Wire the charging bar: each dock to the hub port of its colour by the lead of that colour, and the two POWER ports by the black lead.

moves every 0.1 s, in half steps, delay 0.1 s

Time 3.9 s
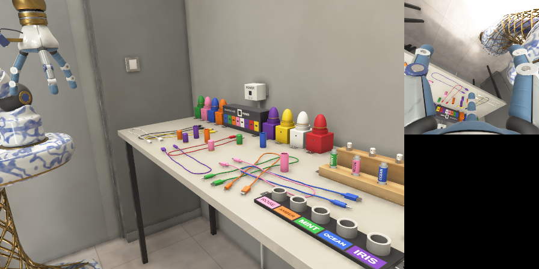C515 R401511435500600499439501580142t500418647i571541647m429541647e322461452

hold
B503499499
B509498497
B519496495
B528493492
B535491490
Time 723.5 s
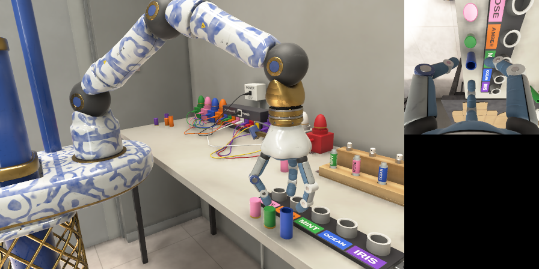C515 R537568379501600500600499501055t500464647i531518647m469518646e481476430

R500498502
hold
hold
R500512498
R500524494
R500532494500498502500
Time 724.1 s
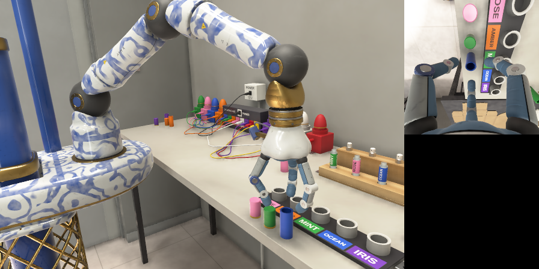C515 R537571379500600500600500501055t500464647i531518647m469518646e482478430

R500534496
R500530500
R500520500498500500500
hold
hold
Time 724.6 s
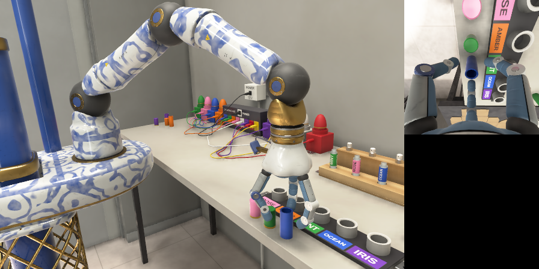C515 R537577378500600500600500501055t500464647i531518647m469518646e484481429

hold
hold
R500500500
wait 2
R500500500t500520500i486492501m513492501
hold
Ri485491500m514492500
Ri491495499m510495499
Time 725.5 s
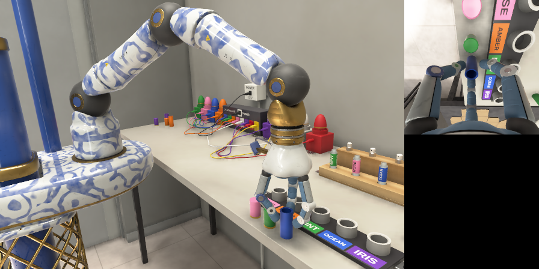C515 R537577378500600500600500501025t500483647i519511648m481511648e484481429

hold
Rt500502499i493496497m508496498
Rt500504499i490495496m511495497
Rt500506499i487494494m514494495
Rt500507498i485494492m516493493
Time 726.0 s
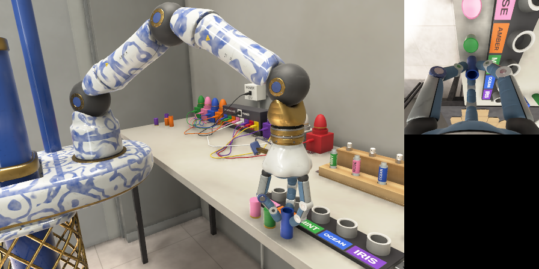C515 R537577378500600500600500501020t500483648i516508648m484509648e484481429

Rt500509497i483494491m517492491
Rt500510495i481494489m519492489
hold
R500496500
R500476500
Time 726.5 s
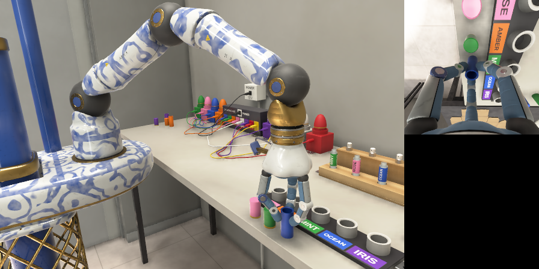C515 R537577378500600500600500501019t500484647i515509647m484509648e484481429

R500450502
R501422512
R503404528
R505418560
R508446592502500500500
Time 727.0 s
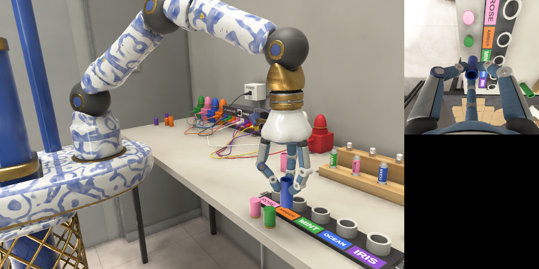C515 R538558385500600499600500501019t500484647i515509647m484509648e479471435

R511472611
R510486615
R510492617
R510494615
R510494617
